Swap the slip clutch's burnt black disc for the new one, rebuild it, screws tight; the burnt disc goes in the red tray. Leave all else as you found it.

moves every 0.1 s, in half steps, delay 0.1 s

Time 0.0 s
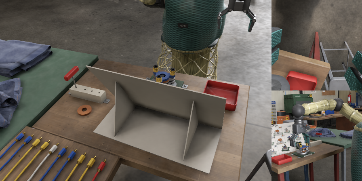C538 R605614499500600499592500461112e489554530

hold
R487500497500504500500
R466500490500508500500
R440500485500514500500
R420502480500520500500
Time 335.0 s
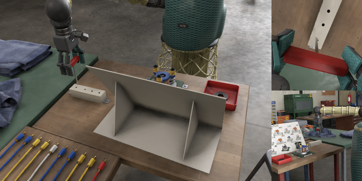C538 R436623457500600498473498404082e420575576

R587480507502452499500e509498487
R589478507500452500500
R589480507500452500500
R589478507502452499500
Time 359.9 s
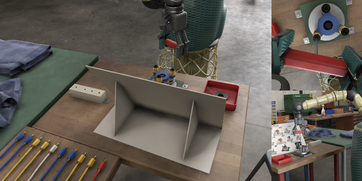C538 R532612457501600499442501581082e469533557

R498498501502518501500
R499498502501520502500
R499498502501522502500
R498498501502522501500
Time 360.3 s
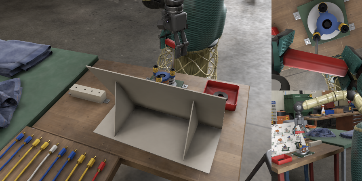C538 R532612457501600498452502588082e471531558

R500498500502520501500
R501498502502520501500
R500498500502522501500
R499500498500494500500
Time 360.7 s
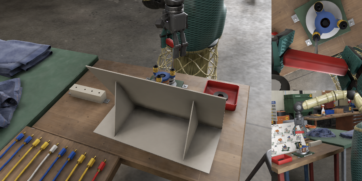C538 R532612457500600499465500594082e473530558

hold
hold
hold
hold
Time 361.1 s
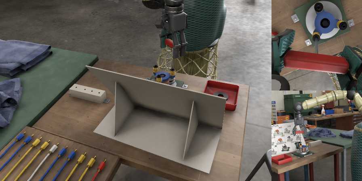C538 R532612457500600499459501591081e472531558

R500500500500494500500
R500498500499490498500
R500496500
R500490500498496501500
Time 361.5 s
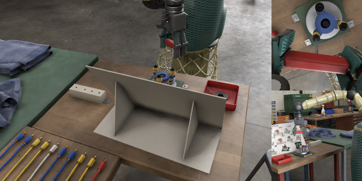C538 R532612457500600499455501589081e471531558

R502482499498488501500
R499476498500476500500
R493482496501454502500
R490494492501430502500
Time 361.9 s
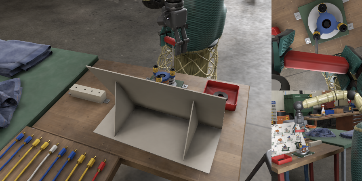C538 R531607457500600498438501578081e469532558

R489500491502412499500
R487500489502404499500
R487498489500400500500
R489498491500400500500
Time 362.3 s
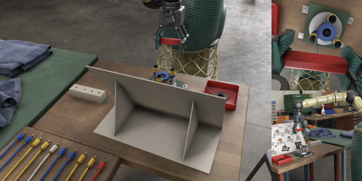C538 R528607454500600499402501518081e462542554

R489498491500400500500
R487500489500402500500
R487500489500400500500
R487500491500400500500
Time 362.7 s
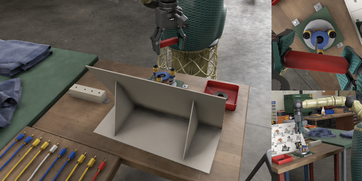C538 R525607452501600499417500445081e456552550

R487498491500400500500
R489498489500400500500
R489498489501402502500
R487500489501402502500
